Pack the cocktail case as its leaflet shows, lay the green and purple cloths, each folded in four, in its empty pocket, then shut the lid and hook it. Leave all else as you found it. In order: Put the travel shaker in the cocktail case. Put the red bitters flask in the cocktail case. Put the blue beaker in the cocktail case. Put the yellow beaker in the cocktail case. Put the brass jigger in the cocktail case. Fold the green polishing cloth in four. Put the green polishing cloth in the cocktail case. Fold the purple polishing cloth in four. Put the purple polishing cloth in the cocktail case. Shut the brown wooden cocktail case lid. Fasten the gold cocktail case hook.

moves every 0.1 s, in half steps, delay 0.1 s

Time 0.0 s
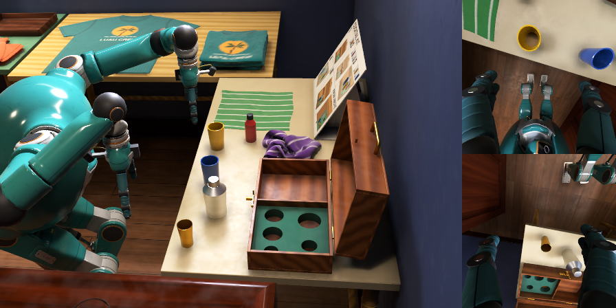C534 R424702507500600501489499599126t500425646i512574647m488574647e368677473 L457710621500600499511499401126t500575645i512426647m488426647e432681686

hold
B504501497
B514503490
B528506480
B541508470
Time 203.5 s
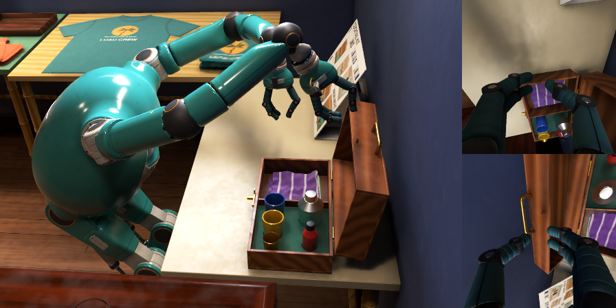C534 R560670535558581493420558511026t500478645i512521647m488521647e463658518 L526709605512599490593485467020t500519645i512482647m488482646e496668680

R539510496 L469488549512526479500
R537508496 L470490547511524481500
R534510497 L469490544510522482500
R527508497 L476492534507518486500
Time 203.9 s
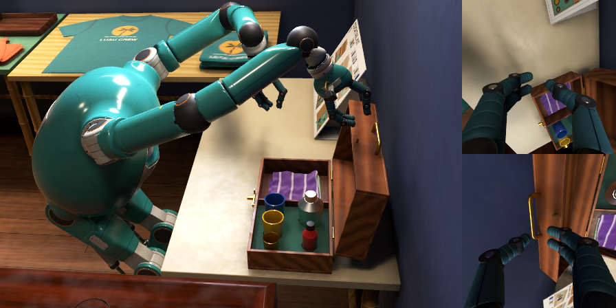C534 R567672534558581493420558511026t500478645i512521647m488521647e468659527 L520707614525597494583475451020t500519646i512482647m488482647e492664692

R518504498 L484496523507512490500
R509502497 L493498510
hold
L500500500
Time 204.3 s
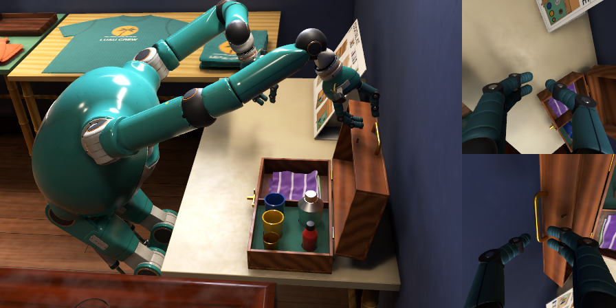C534 R572674534558581493420559511026t500478645i512521647m488521647e471660533 L516706621534594495574470440020t500519646i512482647m488482647e489662698

R500500500
Rm500499500
R504506501t500501500i500499500
R511514498
R519524497500500497500
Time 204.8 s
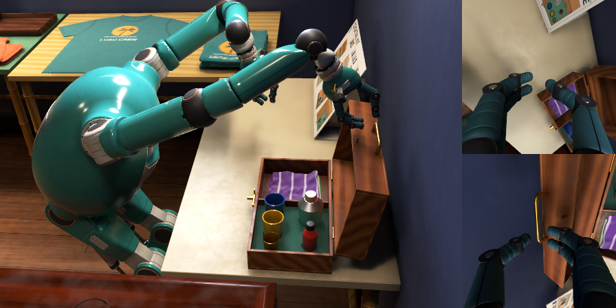C534 R573674534558581493420559511026t500478645i512521647m488520647e471660533 L516706621534594496574470440020t500519646i512482647m488482647e489662698

R527530497499500494500
R526532494498500496500
R524530497
R517522500
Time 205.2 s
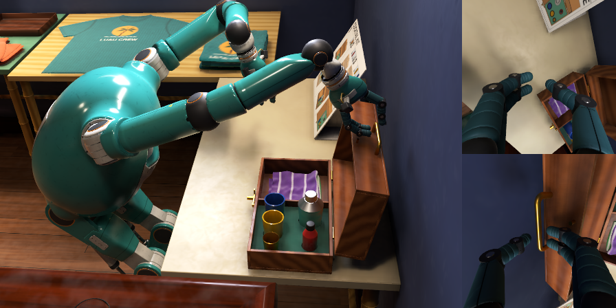C534 R577679533560579492421561510024t500479645i512520647m488520647e474663534 L516706621534594496575470440020t500519646i512482647m488482647e489662698

R510512500
R504506498
hold
hold
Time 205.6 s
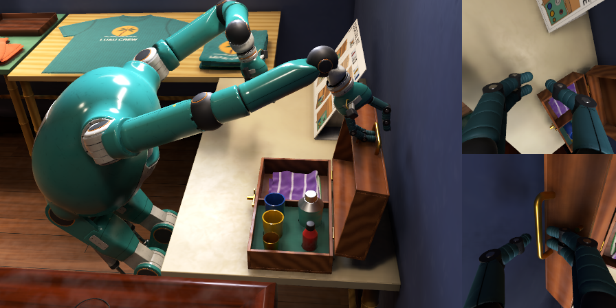C534 R580683532560579492421561510024t500479645i512520647m488520647e475665537 L516706621534594496575470440020t500519646i512482647m488482647e489662698

Rt500503500i500497500m500496500
Rt500505500i500495500m500495500
Rm500495500
Rt500505500i500495500m500494500
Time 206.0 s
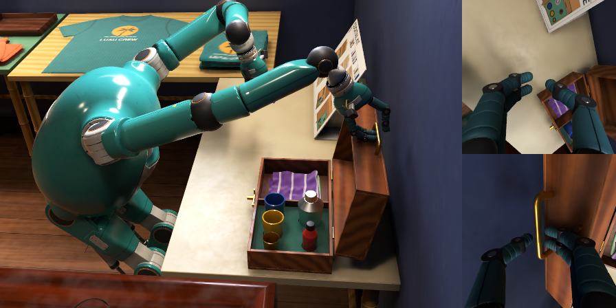C534 R580684532560579492421561510017t500482645i512516647m488516647e475665537 L516706621534594496575470440020t500519646i512482647m488482647e489662698

Rt500505500i500495500m500495500
Rt500505500i500495500m500494500
Rt500505500i500495500m500494500
Rt500505500i500495500m500494500
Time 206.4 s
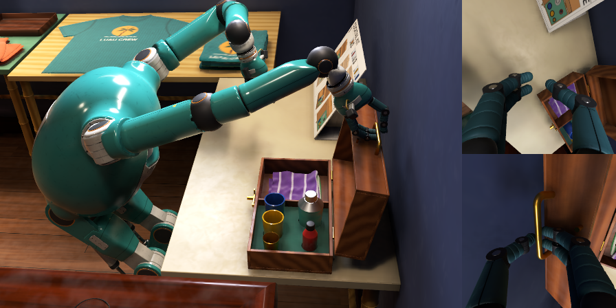C534 R580683532560579492421561510007t500487645i512511647m488511647e475665537 L516706621534594496575470440020t500519646i512482647m488482647e489662698

Rt500505500i500495500m500495500
Rt500502499i500498499m500497499
Rt500507496i500495497m500494496
R500498500t500512493i500491495m500490494
Rt500513493i500490495m500489494
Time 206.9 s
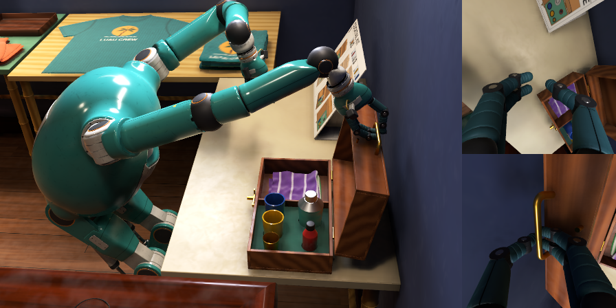C534 R580684532560579492421561510000t500491645i512507646m488506647e475665537 L516706621534594496575470440020t500519646i512482647m488482647e489662698

R486492502t500510495m500490496
R471488504
R448482505i500493497
R428480509500502503500
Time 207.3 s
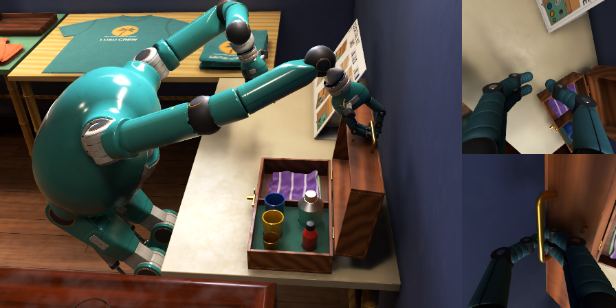C534 R578683533560579492421561510000t500496643i512504645m488503645e473665531 L516706621534594496575470440020t500519646i512482647m488482647e489662698

R413482510t500509496i500493497e444478420
R405486510499500504500 Lt500501500i500499500m500499500
R400494511501498506500i500493497 L496502495501504498500
R400502511i500492497m500491496 L494506488503506495500
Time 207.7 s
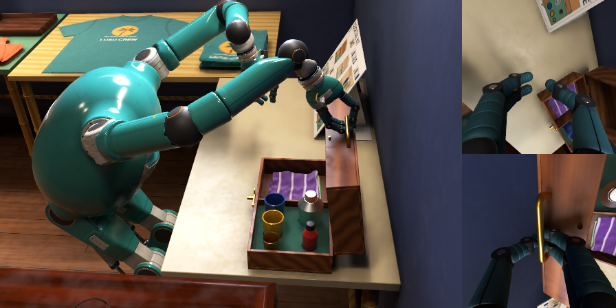C534 R560680535559580491421560511000t500497643i512504645m488503645e461661514 L516706621534594496575470440020t500519646i512482647m488482647e489662698

R400510511501500506500 L490512476507512493500
R402516512501500506500 L484516464510518490500
R405526510501500506500t500509495 L481520457512520486500
R407532511501500506500e448504459 L479522454513522485500
